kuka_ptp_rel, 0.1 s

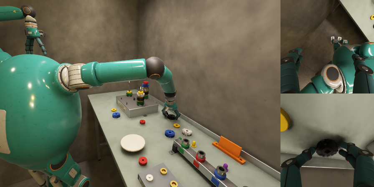R joints 80 95 -109 83 109 -28 -76, 464 -608 19, 42 -7 -91, 28 96 6, 61, tips 0 -39 145, 12 39 147, -12 38 146. L joints 35 137 20 119 -25 101 -45, 189 266 427, 0 0 -100, 0 -100 0, 126, tips 0 75 145, 12 -74 147, -12 -74 147. Torso joints 482. Base. Camera -442 -690 489, 89 32 -33, 35 -94 3

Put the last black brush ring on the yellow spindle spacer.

R: PTP_REL {A1 0.01, A2 -0.02, A3 -0.01, A4 -0.03, A5 0.06, A6 0.00, A7 -0.05}
R: GRIP(36.0)
R: SET_thumb({thumb_x 0.0, thumb_y 7.0, thumb_z -3.2})
R: SET_index({index_x 0.0, index_y -6.1, index_z -2.0})
R: SET_middle({middle_x 0.0, middle_y -6.0, middle_z -2.0})
